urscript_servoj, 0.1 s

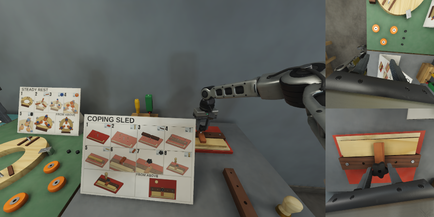R joints -67 136 40 70 119 -66 -158, 525 -382 94, 0 0 -100, 17 98 0, 43. L joints 130 53 -111 86 -68 104 -88, 449 320 324, 0 0 -100, 87 -50 0, 58. Torso joints 445. Base. Head -17 29. Camera 127 -27 485, 84 -26 -48, -30 -96 0
servoj([-1.1685, 2.3658, 0.6927, 1.2284, 2.0763, -1.1474, -2.7512]) # right
rq_move(156) # right
servoj([2.2692, 0.9272, -1.9333, 1.5061, -1.1797, 1.8102, -1.5389]) # left
rq_move(121) # left
set_torso([0.445])
set_base([0.000, 0.000, 0.0000])
set_head([-0.3002, 0.5036])

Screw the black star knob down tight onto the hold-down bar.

servoj([-1.1578, 2.3918, 0.6357, 1.2197, 2.1249, -1.1140, -2.7712]) # right
rq_move(179) # right
servoj([2.2694, 0.9251, -1.9330, 1.5034, -1.1791, 1.8113, -1.5395]) # left
set_base([0.000, 0.000, 0.0001])
set_head([-0.2981, 0.5036])
